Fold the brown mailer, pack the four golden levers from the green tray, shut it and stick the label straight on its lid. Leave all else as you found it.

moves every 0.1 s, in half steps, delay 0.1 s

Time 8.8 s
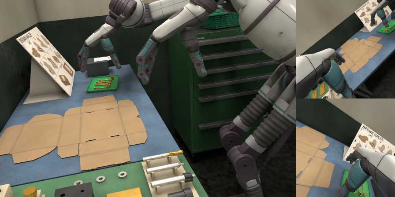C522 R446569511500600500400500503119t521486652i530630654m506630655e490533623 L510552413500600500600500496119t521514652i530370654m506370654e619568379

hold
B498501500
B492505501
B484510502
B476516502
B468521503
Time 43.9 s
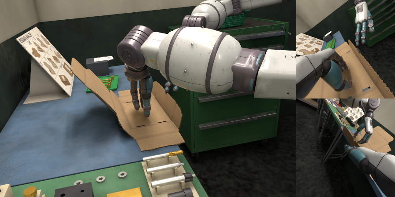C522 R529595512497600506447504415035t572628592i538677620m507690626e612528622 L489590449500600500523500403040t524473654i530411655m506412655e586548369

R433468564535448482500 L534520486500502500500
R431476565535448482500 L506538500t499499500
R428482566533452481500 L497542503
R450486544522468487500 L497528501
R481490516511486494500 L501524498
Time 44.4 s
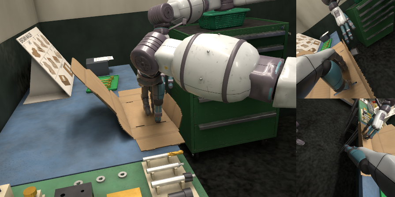C522 R512587530502594534492534406035t572628592i538677620m507690626e596520609 L496594446500600500522500402039t523473653i530413654m506413654e592551361

Lt498498500
R496504500 Li500500501
Li500500501
hold
R496506500 Lt498498499
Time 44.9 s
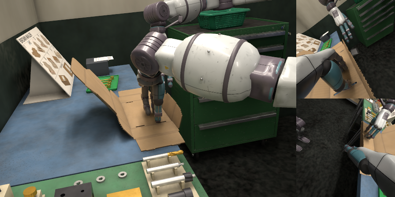C522 R512586531502593537495537407035t572628592i538677620m507690626e593519606 L496594446500600500522500402039t522473654i530413654m506412654e592551361

R494508500 Lt498497499
Li500499501
R494504498 Lt498497500i500498501
hold
hold
R468504509e488494487
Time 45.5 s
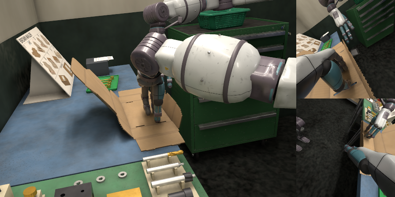C522 R511587530502593537495537407035t572628592i538677620m507690626e592520605 L496594446500600501522501402038t521471653i530414655m506412654e592551361

R442504515e478494474
R433502512e473496465 Li500497501
R437502501
R444494484m499500500 Lt500499500
R452492470 Li501497500
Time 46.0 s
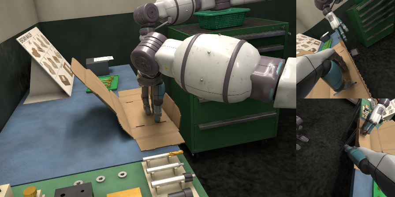C522 R499587533503593537495537407035t572628592i538677620m508689626e587519599 L496594446500600501522501402037t521471653i530414655m506412654e592551361

R461490458 Li501496500
R471490449m498501499
R482494443
R491498442m498501498e482492469
R505502444 Lt499500500i500497501
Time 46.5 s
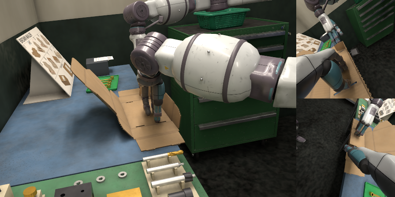C522 R491584522503593537495537407035t572628592i538677620m506689627e579519587 L496594446500600500522500402037t521471653i530413654m506412654e592551362

R515504448i500502498m500500499
R513506468i500502497m501500500 Lt500501500
R500504494i500502498
R489504522i501501498
R481502542i501501499
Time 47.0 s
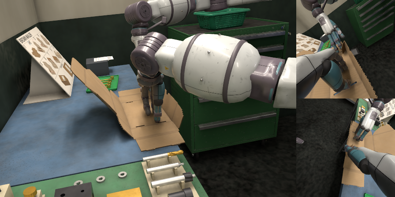C522 R493583512502593537495537407036t572628592i537677619m506690625e577518583 L496594446500600501522501402037t521471653i530413654m506412654e592551361

R483504553
R491506555e514496525 Lt500501500
R502510553e516496530
R506510550502504501500i500499501e521498534 L501524498t500501500
R499512540500522500500e517500528
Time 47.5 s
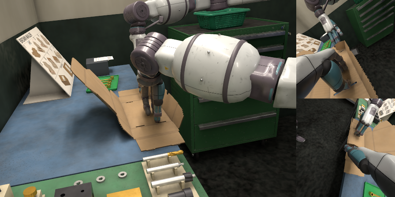C522 R491584525502593537495537407036t572628592i538678618m506689625e580518589 L496594446500600501522501402038t521471653i530413654m506413654e592551361

R485508526500540500500
R473506519500552500500 Lt500502501i500496502
R466506514500550500500
R438506509500534500500
R410506503500516500500e457498424
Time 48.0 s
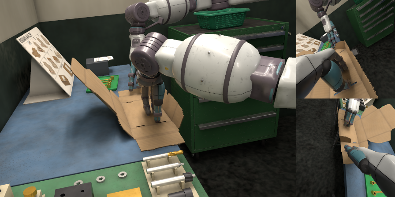C522 R488585532514593534464537414035t572628592i538677619m506689625e583518592 L496594446500600501522501402037t521471653i530414655m506413654e592551361

R401506495e449496402 Li500495501
R403504493502500501500 Li500494501
R417506482 Lt501502500
R441508453
R473510429 Li500494500
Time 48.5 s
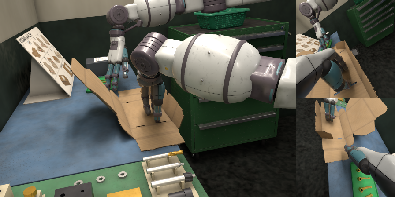C522 R466586531518593532457537417035t572628592i538677619m506689625e570518566 L496594446500600501522501402037t521471653i530414655m506413654e592551361

R505508429503496503500
R524506456501490503500 Li500494500
R528506500500478500500e511498541 Li500495501
R522502526500466500500e506496533
R513492522500456500500e506494517 Lt501503501
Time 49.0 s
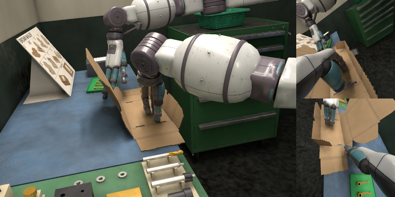C522 R467587520514593534463537415036t572628592i536678619m506689625e569519562 L496594446500600501522501402037t521471653i530412654m506413654e592551361

R514482503499456497500i502500501 Lt501503501
R522480479499472497500
R526482461
R525490454
R518496449i502501499 Lt501504501
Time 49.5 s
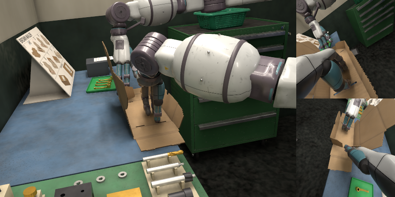C522 R472582519504593537488537408035t572628592i537677621m506689625e570518567 L496594446500600501522501402037t521471653i530413654m506413654e592551361

R509502445i501501498m501500501e494496483
R501508449i500502497m502502499e491496475
R497506469i499502497m502503497
R496504499i499502498m501503497
R494500530m500503497
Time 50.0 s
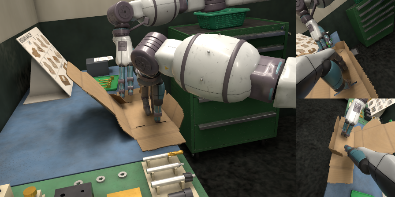C522 R476582507505593537488537408034t572628592i538676621m507688628e569517564 L496594446500600500522501402038t522471653i529412654m506412654e592551361

R491502550i500502497m499503496
R485506554i500502497 Lt500505501
R476510549i500501498m499502496
R469514544i500499501m500502497
R471516536m500502498 Li501494502
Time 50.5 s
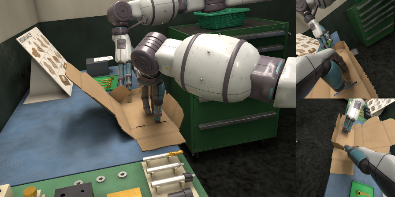C522 R473582518505593536488537408036t572628592i538679618m506689628e570518567 L496594446499600500522500402038t522471653i529413654m506412654e592551361

R481512520
hold
Rm500503496 Lt500505500
hold
Li501493501
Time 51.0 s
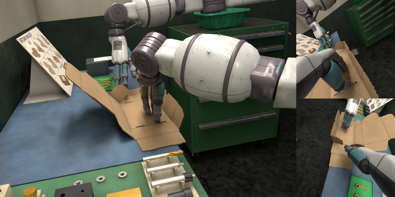C522 R469584523505593537488537408036t572628592i538677620m506690626e570518564 L496594446499600501522501402038t522471654i530413655m506412654e592551361

Lt499505500
R496502499
Li501492501
Lt499504501
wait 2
R484512545496510500500 L503498499
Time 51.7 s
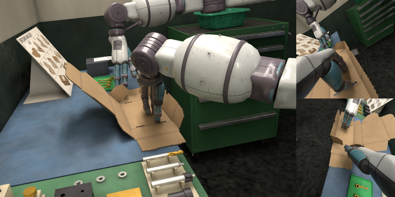C522 R469583523505593537488537408036t572628592i538677620m506690626e570518564 L496594446500600501522501403038t522471653i530413655m506412654e592551361

R473524584488520502500e509510525 L503474499
R478536582488518502500e510514523 L499470502t499501500i500497500
R493540545495510502500e507518514 Lt500497500i499504499
R512536518 Li499506499
R523524507 L500502496
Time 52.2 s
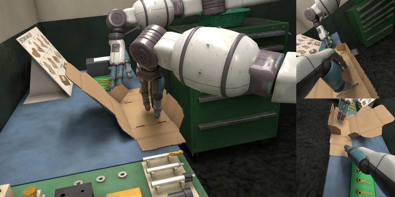C522 R466591537508595530477531408036t572628592i538677620m506690626e571521568 L496590446500600500522500402043t521474654i530408655m506412654e592549361

R533512509m500500499 L500500496500504500500i500503500
R540510512m502499501 L501502496500508500500
R530508512 Li500501500
R513502505501500498500m503499500 L501504498
R504480500501506496500m503498502 L499516497
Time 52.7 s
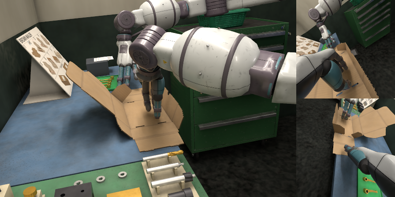C522 R473592538506596529476529407036t572628592i538677620m505691625e577524581 L496590445500600500518500402039t521472654i530412655m506412654e592549361

R504460500503512497500m503500499 L499530497
R503464499m501502497e501474509 L500536500
Rm499504494 L502530501500502500500
R500500500 L500528500t500499499
L500528500t501498499
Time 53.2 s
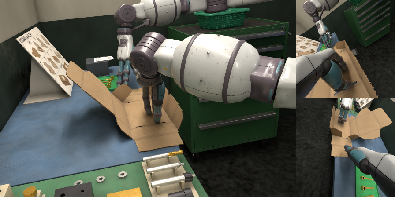C522 R474586538509595530471531409034t572628592i538677620m507686630e578520583 L496594445499600500518500402039t521473654i529413655m506412654e592551362

hold
hold
R540516497490504503500 Lt501496500i501498500
R585528493480508507500
R613538498473508508500m500504495e600536637 Lt501498500i500499500
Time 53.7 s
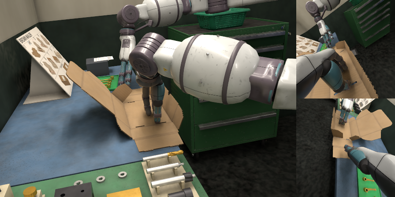C522 R480588537508596526469527409034t572628592i538677620m506687630e580521587 L496594445500600501518501402039t521472653i530412654m506412654e592551362

R616536495470508510500e607532625 Lt500497500i500503500m500501500
R618538491470508510500e612532614 Lt501493499i500504500m500502500
R617540489470510510500m500504495e611532599 Li500504500
R608554488470512510500m500503496e605534581
R592568485470514510500e595532564 Lt501494500i500503500
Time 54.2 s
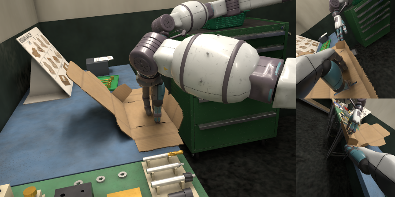C522 R510597534499600502460501408035t572628592i538677620m506688628e607529618 L496594445500600501518501402036t521471653i530414654m506414654e592551362

R567594479472516510500e574542541 Lt500497500i500502500m500499500
R538608474474518511500e551550518 Lt501498500i500501500
R503584475482514508500m500502497
R473538481m500504495 Lt501499500i501500500m500499500
R455508482
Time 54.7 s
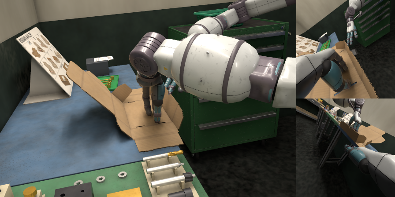C522 R520617527489598482449479416034t572628592i538677620m506687629e623540627 L496594445500600500518500402036t521471653i529414654m506414654e592551362

R455502484m500504495 Lt500499500
R469480492
R482448501m500503496
R483432510500492500500m500503496e495470507
R472436515500482500500m499502498 Lt500499500
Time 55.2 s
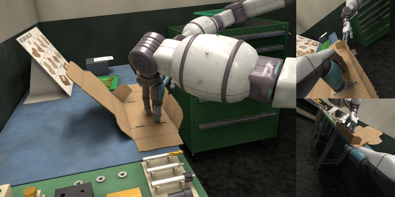C522 R513611526489598482450479416035t572628592i538677620m507688628e618541623 L496594445500600500518500402037t521471653i530414654m506413654e592551362

R456440513500474500500m499502497
R449446510501470498500
R442448505503470497500m500502496
R441452502503470497500m500502496
R442448494510470497500m500503495 Lt500498500
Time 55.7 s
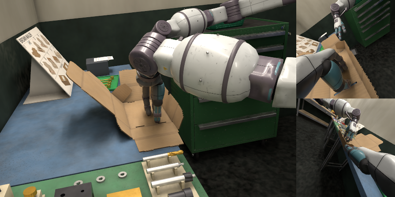C522 R502595529494598482472481406034t572628592i539677620m506687628e609538617 L496594445500600500518500402037t521471653i530414654m506413654e592551362

R444446490517472496500i498501499m500502497e423460434 Li500501500
R445440482523474496500i497501499m501502497e421444429
R447442481525476497500i496501499m501503497
R450448474525476497500m502504496
R453458468522478498500i496500499
